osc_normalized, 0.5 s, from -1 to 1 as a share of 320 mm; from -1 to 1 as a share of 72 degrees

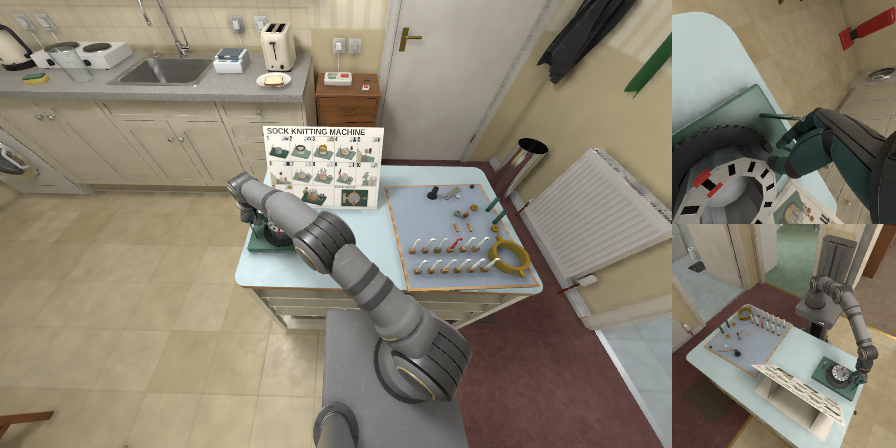R 466 424 74, 27 -42 -87, 4 90 -43, 8, tips 13 25 104, 13 52 105, 6 38 53. Base. Camera 13 162 697, 58 1 -81, 2 -100 0

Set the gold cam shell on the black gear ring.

[0.000, 0.000, 0.038, 0.000, 0.000, 0.000, 0.79, 0.000, 0.000, 0.000, -0.003, 0.005, 0.000, 0.000, -0.001, 0.015, 0.000, 0.000, 0.000]
